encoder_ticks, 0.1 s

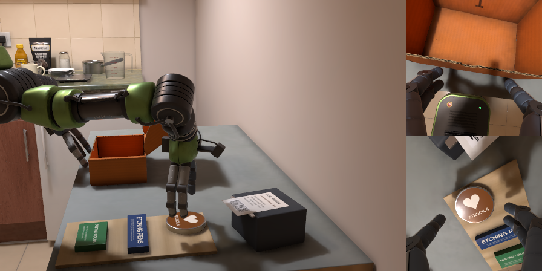R joints 24 29 68 41 -96 93, 620 -378 70, 0 0 -100, -37 -93 0, 96, tips 0 -57 146, 12 56 147, -12 56 146. L joints -40 -23 120 18 -49 116, 375 2 53, 50 -1 -87, 6 -100 4, 100, tips 0 59 145, 12 -58 146, -12 -58 147. Torso joints 658. Base. Camera 522 -1218 444, 15 95 -27, 99 -16 0
2316,2375,2827,2509,950,3105,96,0,-57,146,12,56,147,-12,56,146,1599,1781,3415,2252,1493,3373,100,0,59,145,12,-58,146,-12,-58,147,658,0,0,2048

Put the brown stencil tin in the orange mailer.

2317,2374,2811,2508,963,3094,96,0,-57,146,12,56,147,-12,56,147,1598,1781,3415,2252,1493,3374,100,0,60,145,12,-58,146,-12,-58,147,658,0,0,2048
